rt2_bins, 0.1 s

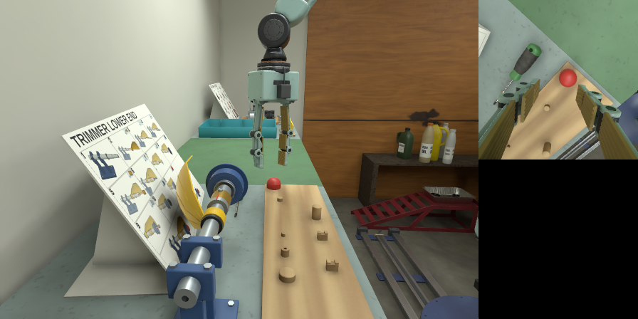R 817 62 104, 1 8 -100, -83 -55 -5, 70. Base. Camera 833 904 347, 9 -96 -28, -100 -9 -1

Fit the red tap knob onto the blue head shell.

0 126 125 123 125 126 138 153 128 128 128
